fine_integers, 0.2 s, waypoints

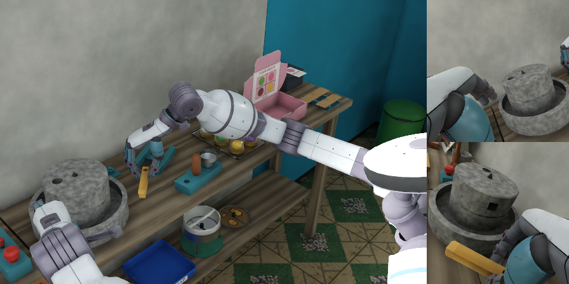R 905 -87 887, -1 15 -99, 92 39 5, 15, tips 21 37 153, 30 73 154, 5 72 154. L 901 292 971, 22 -37 -90, -79 47 -38, 119, tips 21 14 152, 29 -130 153, 6 -130 155. Base. Camera 359 891 1722, 27 -79 -55, -94 -34 2
90474,-8710,88653,-16789,-25337,-1825,1509,2150,3718,15310,3035,7290,15441,538,7244,15433,90087,29195,97119,-14496,26839,-6888,11900,2126,1369,15179,2945,-12952,15321,592,-12993,15473,0,0,0

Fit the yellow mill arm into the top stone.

90469,-8500,89453,-18927,-24000,-2007,13,2261,5044,14958,2992,6428,15154,565,6804,15267,90100,29198,97126,-14497,26837,-6886,11900,2088,1409,15227,2951,-13007,15335,548,-12972,15489,2,0,1
